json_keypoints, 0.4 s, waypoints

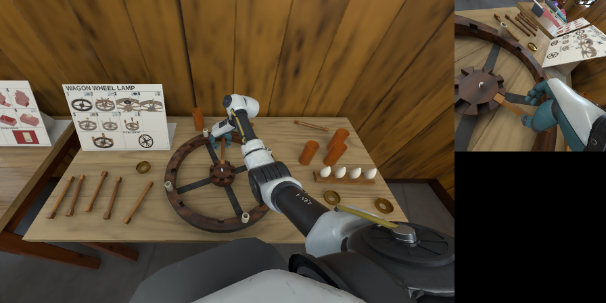R 580 -186 870, -2 -3 -100, 34 94 -3, 27, tips 15 25 124, 24 68 126, 6 68 125, -10 40 65, -21 40 59. Base. Camera 69 -29 1503, 58 -21 -78, -34 -94 0
{"arm": {"points": [582.6, -182.8, 990.2, 572.1, -208.2, 871.0, 588.4, -163.6, 869.5], "thumb": [15.3, 25.3, 124.2], "index": [24.3, 67.8, 125.7], "middle": [6.5, 67.8, 125.2], "ring": [-10.0, 40.0, 65.1], "little": [-21.4, 39.8, 58.7]}, "base": [0.0, 0.0, 0.000]}

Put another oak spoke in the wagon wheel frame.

{"arm": {"points": [566.9, -174.4, 1001.9, 559.1, -196.5, 881.8, 574.9, -151.8, 881.9], "thumb": [15.5, 25.5, 124.2], "index": [24.3, 68.3, 125.7], "middle": [6.5, 67.8, 125.1], "ring": [-10.0, 40.0, 65.9], "little": [-21.3, 38.7, 59.8]}, "base": [-0.1, 0.0, 0.000]}
